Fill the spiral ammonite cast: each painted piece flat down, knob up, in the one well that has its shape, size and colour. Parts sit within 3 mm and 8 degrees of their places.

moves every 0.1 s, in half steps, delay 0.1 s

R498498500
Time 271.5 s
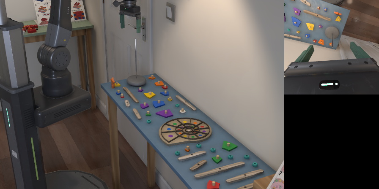C526 R479665780500600500430500572110e410569731

B499497498
B498489493
R501500496 B495479487
B493469481
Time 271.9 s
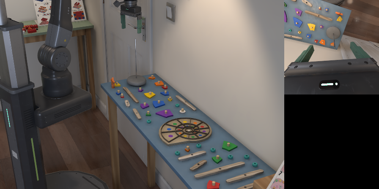C526 R482665777500600500431500573110e411569730

B490459475
B488451470
B487445466
B486441463
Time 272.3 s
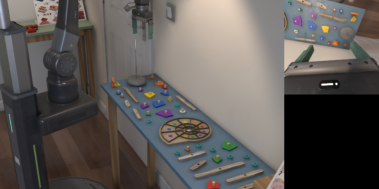C526 R498665751500600500437500578110e422569712

B484437461
B483436460
B484436460
B485438461
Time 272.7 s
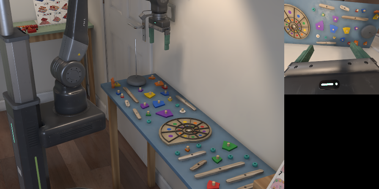C526 R516665711500600500447500585110e437569683

B486442463
B487447467
B489454471
B491462477
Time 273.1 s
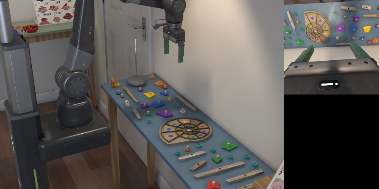C526 R529665674500600500457500590110e447569653

B493472482
B496482489
B498492495
hold
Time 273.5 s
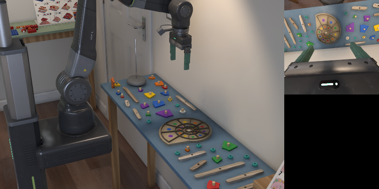C526 R533665657500600500461500592110e451569638

hold
hold
hold
R493504519500504500460
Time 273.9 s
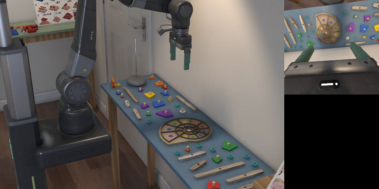C526 R533665658500600500461500592110e451569637

R486510542500508500460
R479526562500510500460
R475544573500514500460
R474562583500520500460
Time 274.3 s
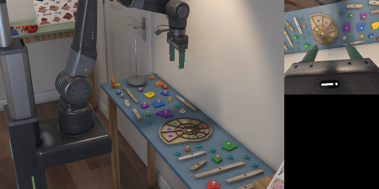C526 R530670668500600500467500594073e452570640

R473576587502522500460
R473584585502524500479
R474588581500524498500
R474592577500524498500
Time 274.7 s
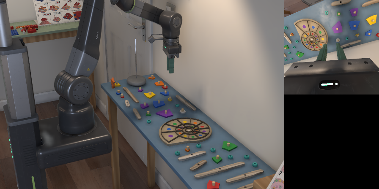C526 R525687687500600499484500599026e457573651

R475594573502524500500
R477594571502524500500
R477596571502524498500
R478598569502524498500
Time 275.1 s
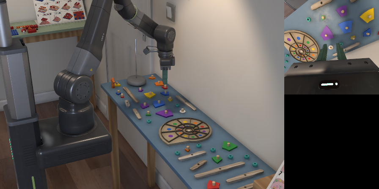C526 R520708703500600499502501600026e465581666

R478596566502522500500
R482584556502520500500
R486568542502516500500
R490548529502512498500
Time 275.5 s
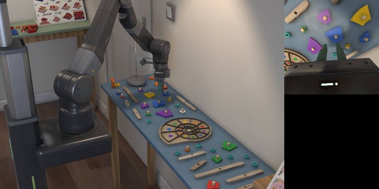C526 R516728717500600499518501598026e470594683

R493530517502508498500
R497514508
hold
hold
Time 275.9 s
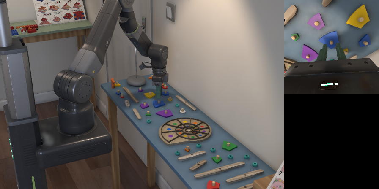C526 R515734721500600500523500597026e472599689

R500498498
hold
hold
hold
R499496496
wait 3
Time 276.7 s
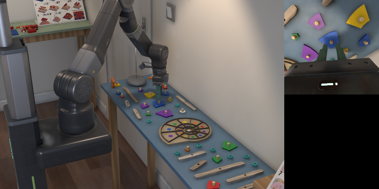C526 R515733720500600500523500597026e472599689

R498512498
R498524498
R500528498
R500526498500500500500
R498520498
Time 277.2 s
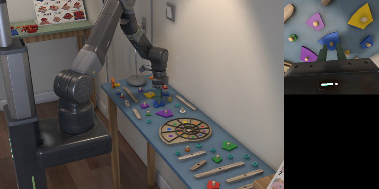C526 R515738720500600500523500597026e473602691

R498512498
R498504498
hold
hold
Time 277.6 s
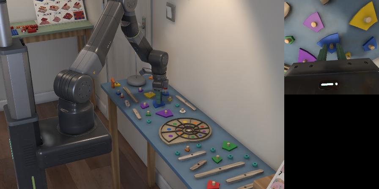C526 R515741720500600500523500597026e474604692

R500498498500500500474
hold
hold
hold
hold
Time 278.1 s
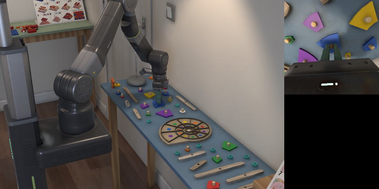C526 R515741720500600500523500597011e474604692

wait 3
R498482500
R499464496
R501452480500504500500
R504450458500508500500
R509454426500510500500
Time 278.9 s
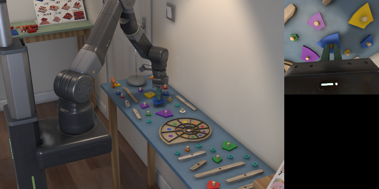C526 R515735719500600500524500597011e472599689

R513462399500514500500
R515472383500518500500
R516484381500520500500
R516492381500522500500
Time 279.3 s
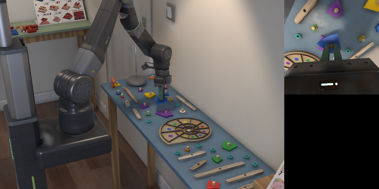C526 R517727699500600501534499594011e473590675

R516498379498522500500
R514506379498522500500
R513512383498522500500
R513516401498518500500
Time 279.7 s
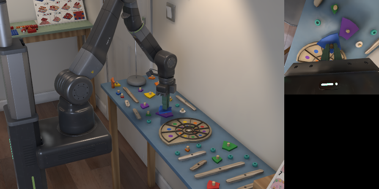C526 R521727673500600501549500587011e478586662

R509520423498514500500
R506520446500510500500
R503516466500508500500
R500510484
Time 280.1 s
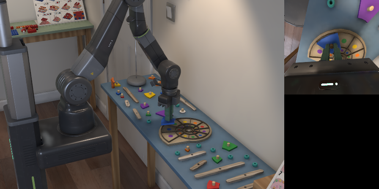C526 R523731655500600501559500581011e485588654

hold
hold
R498498500
hold
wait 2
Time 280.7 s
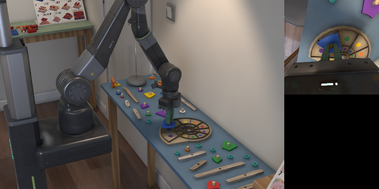C526 R523732653500600500560500580011e486589654

R498498502
hold
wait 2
R498502498
R498506498
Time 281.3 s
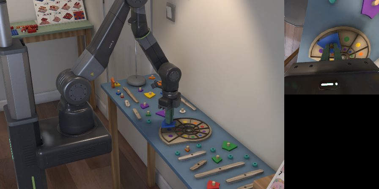C526 R523732653500600500560500580011e486589654

R498510500
R498510500
R498510500
R498510500
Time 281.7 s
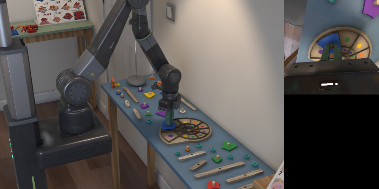C526 R523734653500600500560500580011e488590655

R498510500
R498508500500500498500
R498508500
R498510498
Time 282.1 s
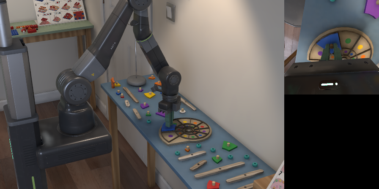C526 R523737653500600500560500580011e490592656

R498508498500500500510
R498504500500500500508
hold
hold
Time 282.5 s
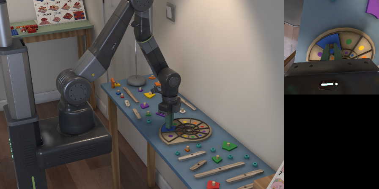C526 R523738653500600500560500580011e491593656

hold
hold
hold
hold
R498480500
